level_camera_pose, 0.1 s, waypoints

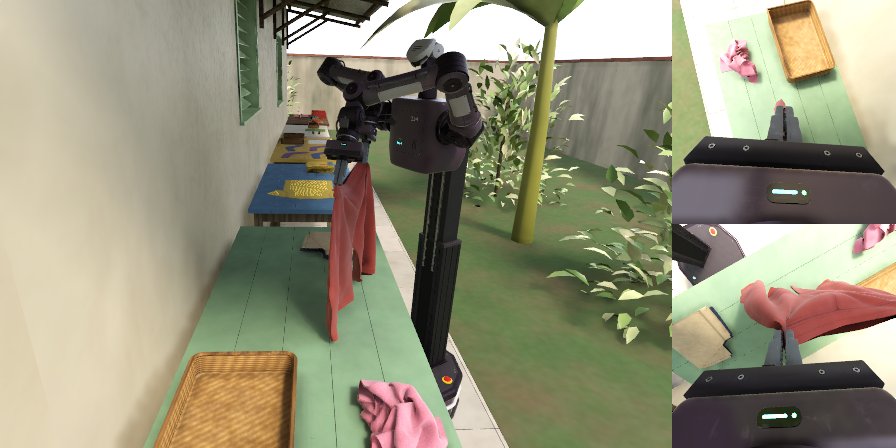R 112 308 1502, -8 97 -25, -29 -26 -92, 4. L 16 310 1198, -17 82 -55, -95 0 30, 2. Base. Camera 1625, 1 35 94, 100 -3 0
R528577625492597475471474408004 L504578550483582445405500530002 B500500500

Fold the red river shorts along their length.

R528577626492597475471474408000 L504577550483582445405500530003 B498522481
